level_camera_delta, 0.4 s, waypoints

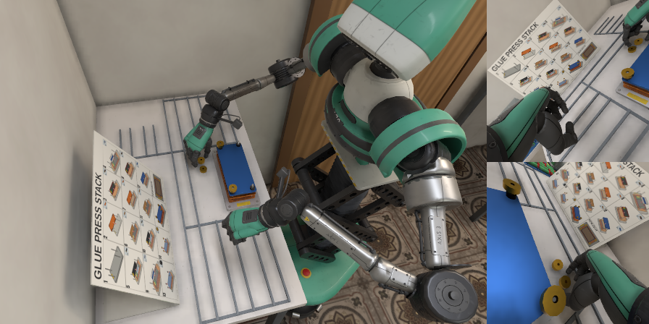R -90 933 741, 0 100 0, -62 0 -79, 23, tips 15 21 124, 15 74 125, 6 43 74, -10 41 66, -21 39 60. L 49 827 412, 1 100 1, 100 0 -7, 9, tips 18 -30 107, 18 -64 108, 7 -43 74, -10 -40 66, -21 -39 60. Base. Camera 948, 5 78 62, 100 -6 0

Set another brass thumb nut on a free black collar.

R500500500500500500492t501507499i500492500m500500500r500500500l500500498 L500500500500500500499t500500500i500500500m500500499r500500500l500500500 B500500500
